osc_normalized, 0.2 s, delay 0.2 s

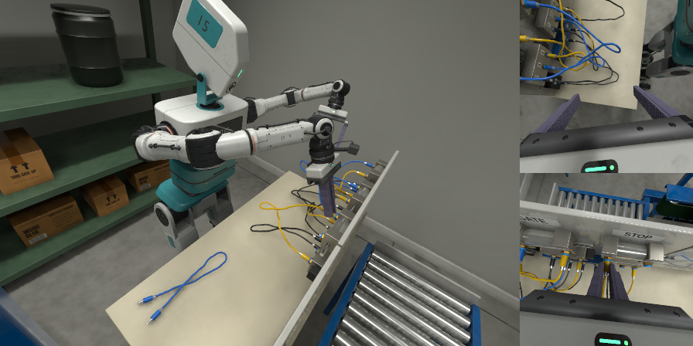R 605 -1 274, 44 0 -90, 1 -100 0, 13. L 379 409 256, 12 -39 -91, -96 -28 0, 128. Base. Camera 703 -580 764, -44 68 -59, 77 62 14

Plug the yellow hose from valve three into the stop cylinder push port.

[-0.001, 0.000, -0.002, 0.000, 0.000, 0.000, 1.00, 0.000, 0.000, 0.000, 0.000, 0.000, 0.000, -0.99, 0.000, 0.000, 0.000]
